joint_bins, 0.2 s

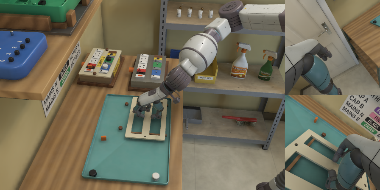R joints 74 51 -92 107 26 -58 76, 676 -189 14, 5 0 -100, 100 2 5, 14, tips 24 33 134, 26 79 136, 9 54 85. L joints -3 54 42 123 64 -91 6, 459 576 290, 0 0 -100, -100 0 0, 119, tips 21 14 152, 30 -130 154, 6 -130 154. Torso joints 553. Base. Camera 580 802 953, 9 -77 -63, -99 -12 1

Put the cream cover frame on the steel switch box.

129 129 129 130 129 127 127 0 128 129 127 128 127 127 128 129 127 128 128 128 128 128 128 128 255 128 128 128 128 128 128 128 128 128 128 128 128 128
